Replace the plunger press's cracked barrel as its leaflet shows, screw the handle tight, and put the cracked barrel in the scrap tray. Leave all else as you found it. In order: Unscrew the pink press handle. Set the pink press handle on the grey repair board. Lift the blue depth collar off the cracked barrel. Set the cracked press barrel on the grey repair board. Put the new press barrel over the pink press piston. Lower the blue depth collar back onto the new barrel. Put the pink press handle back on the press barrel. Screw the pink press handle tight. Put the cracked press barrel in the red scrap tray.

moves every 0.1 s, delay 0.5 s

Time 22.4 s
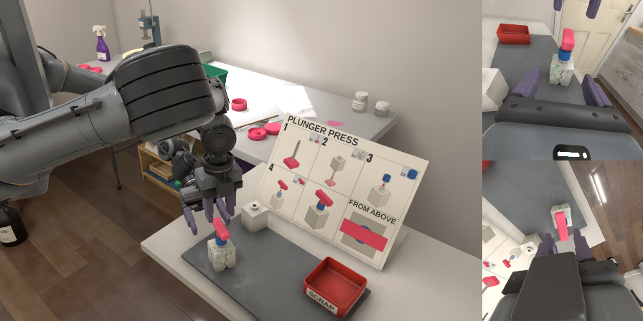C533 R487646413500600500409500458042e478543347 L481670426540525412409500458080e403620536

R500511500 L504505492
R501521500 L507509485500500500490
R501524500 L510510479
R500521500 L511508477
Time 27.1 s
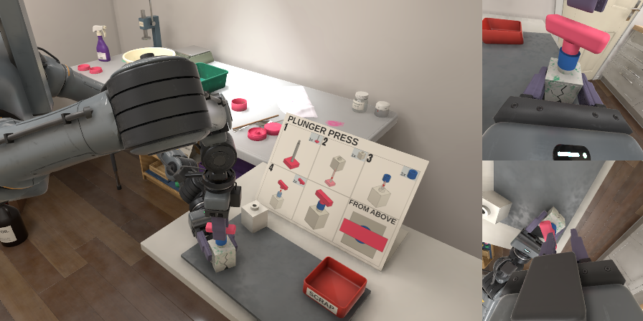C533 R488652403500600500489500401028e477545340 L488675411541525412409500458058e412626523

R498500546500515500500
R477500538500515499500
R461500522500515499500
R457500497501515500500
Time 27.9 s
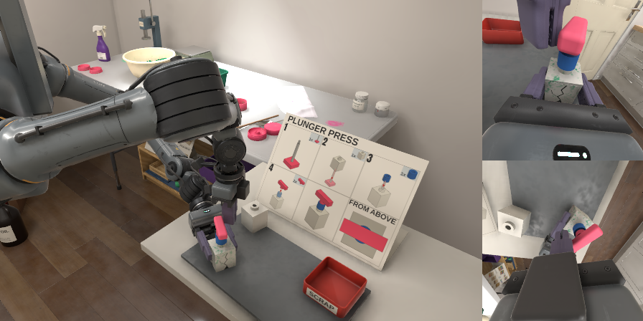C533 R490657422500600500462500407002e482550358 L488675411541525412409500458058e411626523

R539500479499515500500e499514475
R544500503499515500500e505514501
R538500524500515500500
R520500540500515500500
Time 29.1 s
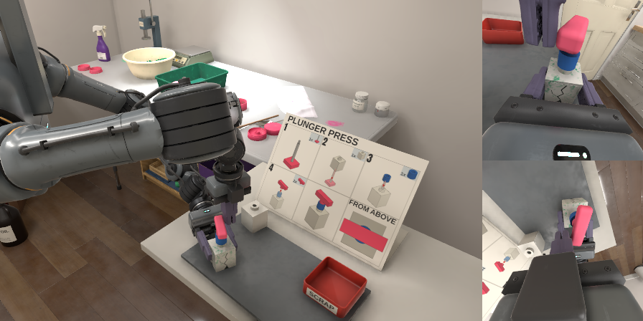C533 R487657423500600499410500457002e484556357 L488675411541525412409500458058e411626523

R540500481500515500500
R543500505499515500500
R536500527499515500500
R517499542500515500500e508495543
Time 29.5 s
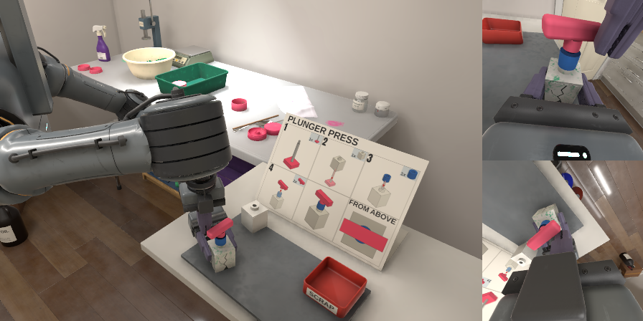C533 R479657408500600500402500478002e482556341 L488675411541525412409500458058e412626523

R495499545500515500500
R473500533500515499500
R458500517500515499500
R456500493501515500500
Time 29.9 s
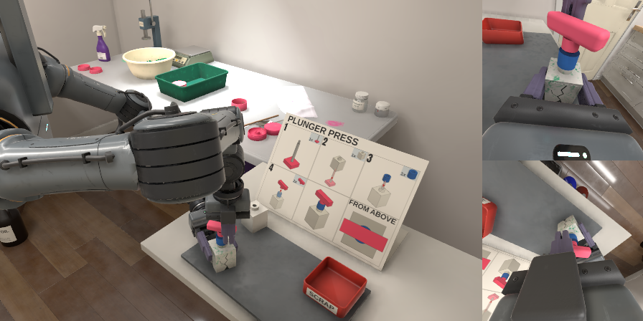C533 R496657409500600500400500501002e483558343 L488675411541525412409500458058e412626523

R465500473501515500500
R484500462500514500500
R500498464500512501500e493500464
R505487480500507501500e493492477
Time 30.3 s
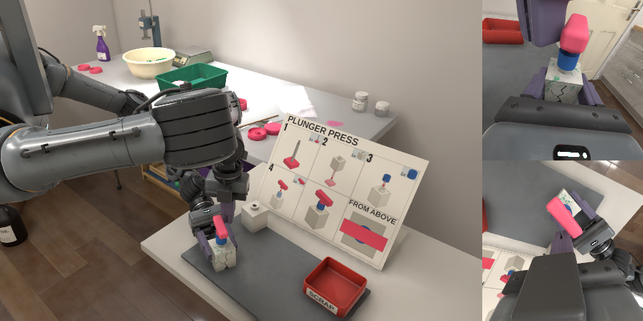C533 R486657423500600499403500525002e484558356 L488675411541525412409500458058e412626523

R504477497499502500536e495486495
R511482508e499490506
R520493511e502497510
R520500511e503500511
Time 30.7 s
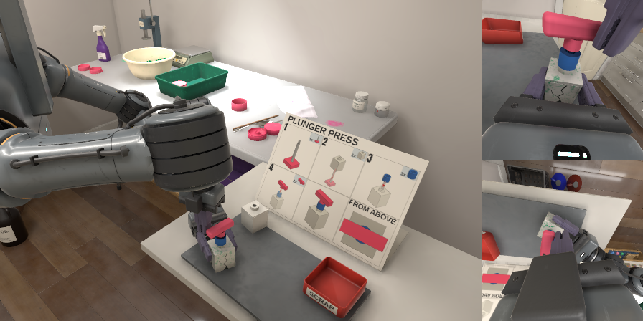C533 R478656409500600501410500544002e482559341 L488675411541526412409500458058e412626523

R515502509e502499509
R508502505
hold
hold
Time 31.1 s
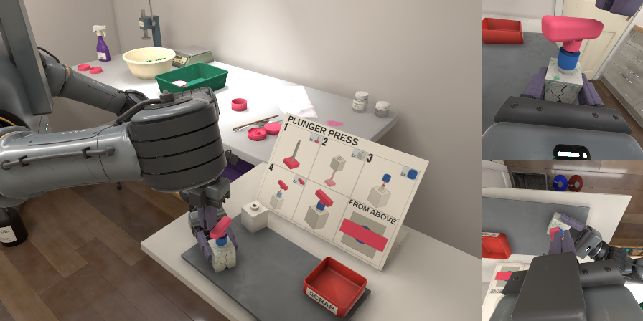C533 R483649411500600500411500546021e482555342 L488675411541525412409500458058e412626523

R500510500500502500500
R500519500500504500500
R500519500
R500514500
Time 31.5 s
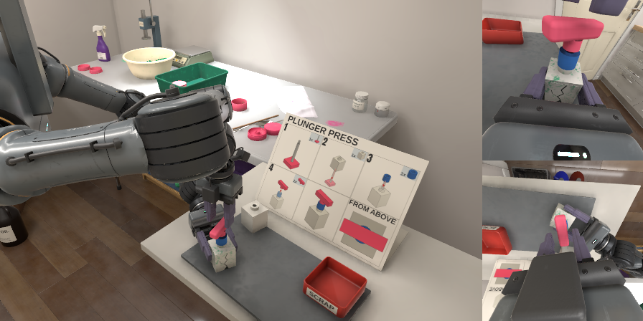C533 R487650413500600500411500546038e482555345 L488675411541525412409500458058e412626523

R500508500
hold
hold
R500499500501500500462
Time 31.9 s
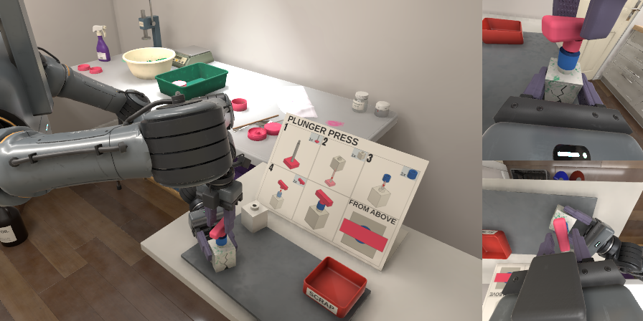C533 R487656413500600499413500549038e483559346 L488675411541525412409500458058e412626523

hold
R501500500500500500500
hold
R500500500
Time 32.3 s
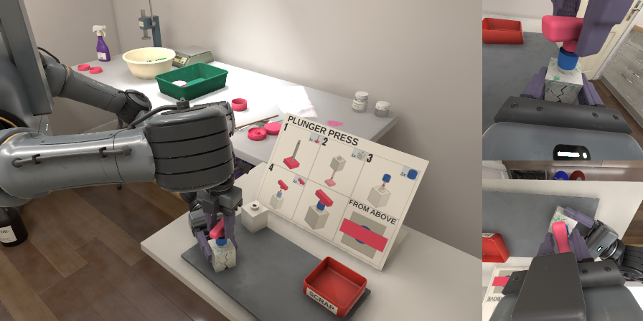C533 R487658413500600500413500549038e484560346 L488675411541525412409500458058e412626523

hold
hold
hold
R500500500500479500500
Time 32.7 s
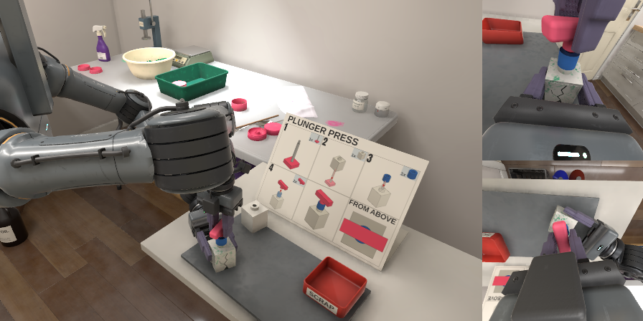C533 R487658413500600500413500549022e484560346 L488675411541525412409500458058e412626523

R500499500500457500500
R500499500500450500500e498490504
R500499500500450500500
R500499500500450500500
R500498500500454500500
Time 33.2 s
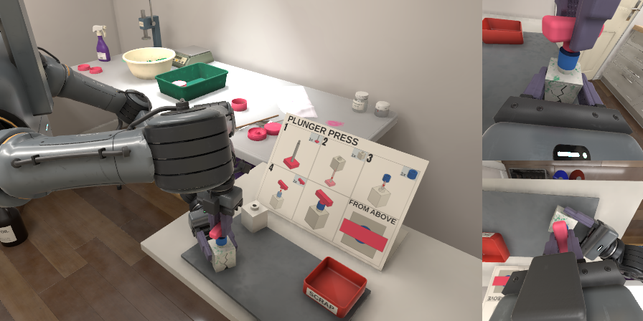C533 R487658413500600500407500537021e483560346 L488675411541525412409500458058e412626523

R500495500500471500500
R500492500
R500488500
R500485500500500500500e496488499
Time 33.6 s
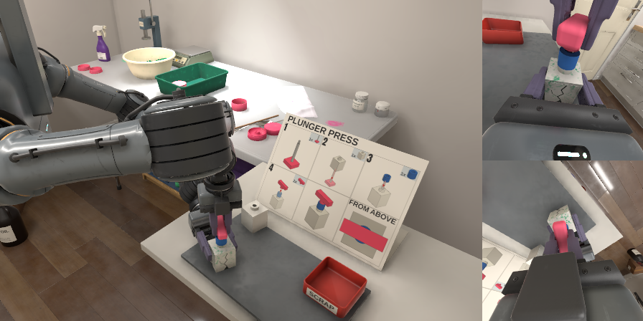C533 R487658413500600500407500463021e483556347 L488675411541525412409500458058e412626523

R500489500e497490500
hold
hold
hold
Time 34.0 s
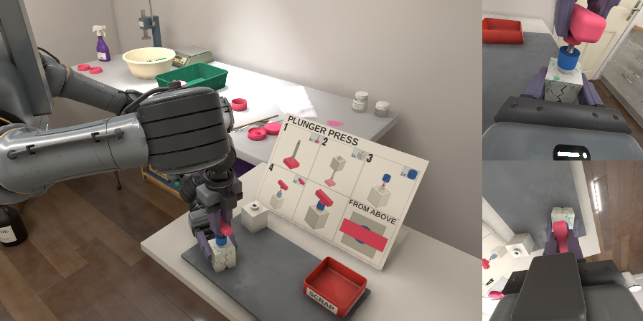C533 R487654413500600500420500440021e482553347 L488675411541525412409500458058e412626523

R513502492 L500500500500500500510
R528505483500501500500 L500500500500500500509
R540509476500505500500
R544515473500509500500
R533531479500511499500
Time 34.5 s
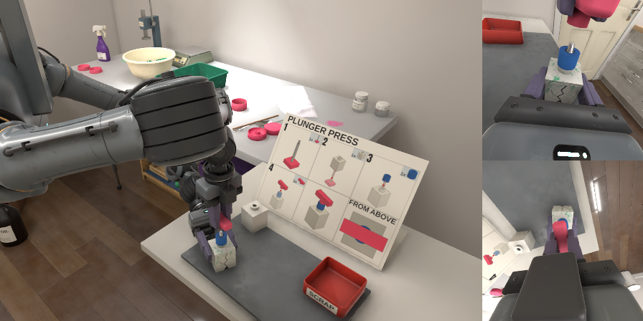C533 R487652413500600500420500440021e481551347 L488675411541525412409500458058e412626523

R518546488500511499500 L500499500
R507547496500508499500 L499491500
R502539500500505499500e506529504 L500482500
R500529501500503500500e504524503 L501479500
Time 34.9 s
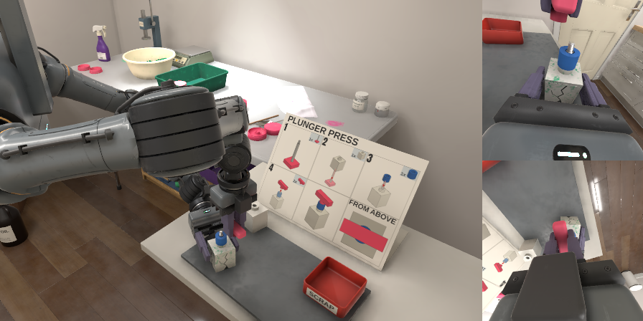C533 R500655405499600500417500445021e481554341 L488675411541525412409500458068e412626523

R499522500 L501481500
R500516501 L500485499
R500511500500500499519 L500488499500501500460
R500506500 L501493499500500500460
